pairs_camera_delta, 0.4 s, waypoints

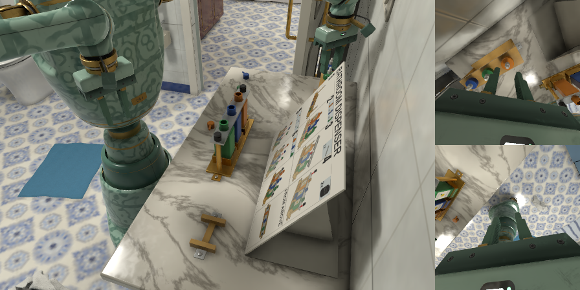R -227 -66 720, 4 75 66, -78 44 -45, 33. L 326 -226 922, 5 75 66, -90 33 -30, 33. Base. Camera 638, -4 -75 -66

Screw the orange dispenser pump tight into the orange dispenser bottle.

R: position x=+0 y=+0 z=+0 | L: position x=+4 y=+20 z=+13 grip=+16 | base forward=+0 left=+0 turn_left=+0.0
